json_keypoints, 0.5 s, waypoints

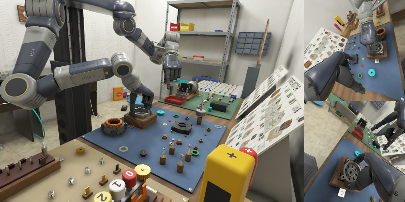R 368 -12 56, 1 4 -100, 12 99 5, 71, tips 15 6 124, 23 91 126, 7 91 125, -10 43 55, -22 42 50. L 410 140 155, 0 0 -100, -56 83 0, 72, tips 15 12 123, 15 -105 124, 6 -43 75, -10 -40 67, -21 -39 62. Base. Camera 764 -585 332, -49 82 -32, 85 53 6
{"right": {"points": [367.6, -17.7, 175.5, 362.9, -57.3, 53.6, 374.0, 32.5, 57.7], "thumb": [15.2, 5.7, 124.4], "index": [23.1, 91.0, 125.7], "middle": [6.5, 91.4, 125.4], "ring": [-10.0, 43.5, 55.5], "little": [-21.8, 42.0, 50.5]}, "left": {"points": [410.1, 140.6, 274.8, 384.0, 178.1, 154.7, 435.7, 102.5, 154.8], "thumb": [15.2, 12.2, 123.0], "index": [15.3, -105.5, 123.8], "middle": [6.4, -43.3, 74.8], "ring": [-9.7, -40.4, 67.4], "little": [-21.4, -38.8, 62.4]}, "base": [0.0, 0.0, 0.000]}

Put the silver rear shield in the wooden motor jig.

{"right": {"points": [367.6, -17.3, 175.0, 362.6, -59.5, 53.0, 374.3, 35.7, 57.3], "thumb": [15.2, 3.5, 124.5], "index": [23.6, 94.5, 125.9], "middle": [6.3, 95.0, 125.6], "ring": [-10.3, 42.9, 55.7], "little": [-21.4, 42.0, 50.5]}, "left": {"points": [426.6, 143.6, 260.8, 406.4, 168.3, 140.9, 445.7, 118.2, 140.8], "thumb": [15.3, -7.3, 124.4], "index": [15.3, -84.6, 125.2], "middle": [6.4, -43.2, 74.5], "ring": [-9.7, -40.4, 67.0], "little": [-21.4, -38.8, 59.4]}, "base": [0.1, 0.1, 0.000]}
